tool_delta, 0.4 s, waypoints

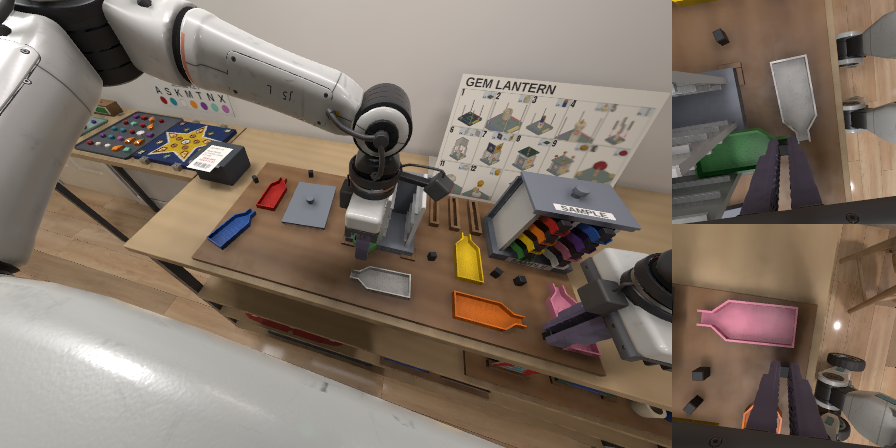R 375 414 94, 7 100 -2, -28 0 -96, 11. L 53 381 243, 1 100 -1, -29 -1 -96, 11. Base. Camera 1262, 0 78 63, 100 0 0

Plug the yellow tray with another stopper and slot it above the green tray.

R437445468500500500489 L500457502501500500489 B500500500
